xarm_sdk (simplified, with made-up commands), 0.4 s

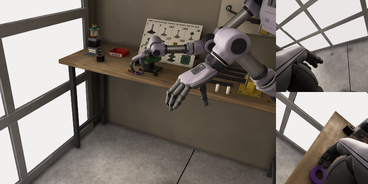R 644 -426 16, 0 0 -100, 85 -53 0, 44, tips 15 17 124, 23 76 125, 5 77 125, -11 40 66, -27 37 59. L 593 425 255, 0 0 -100, -100 0 0, 96, tips 15 12 123, 26 -105 124, 5 -106 125, -16 -106 122, -40 -102 103. Base. Camera 846 1126 644, -12 -89 -44, -99 11 4
right.set_servo_cartesian([644.1, -426.2, 15.9, -179.7, -0.1, 57.8])
right.set_gripper_position(389)
right.move_thumb(14.6, 17.5, 124.2)
right.move_index(23.1, 76.2, 125.4)
right.move_middle(5.0, 76.7, 125.2)
right.move_ring(-11.3, 40.2, 65.6)
right.move_little(-27.0, 37.5, 59.0)
left.set_servo_cartesian([592.5, 424.8, 254.7, -180.0, 0.0, -90.0])
left.set_gripper_position(850)
left.move_thumb(15.0, 12.0, 123.1)
left.move_index(25.9, -105.4, 124.4)
left.move_middle(5.0, -106.2, 125.3)
left.move_ring(-16.1, -106.3, 121.7)
left.move_little(-39.7, -102.0, 103.2)
base.move(0.0, 0.0, 0.0)

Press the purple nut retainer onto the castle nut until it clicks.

right.set_servo_cartesian([643.9, -426.4, 12.4, -179.8, -0.1, 57.8])
right.set_gripper_position(319)
right.move_thumb(14.6, 22.4, 124.1)
right.move_index(23.1, 70.5, 125.2)
right.move_middle(5.0, 71.5, 125.1)
right.move_ring(-11.4, 40.3, 65.5)
right.move_little(-27.1, 37.7, 58.7)
left.set_servo_cartesian([592.4, 424.8, 254.8, -180.0, 0.0, -90.0])
base.move(0.2, 0.0, 0.0)
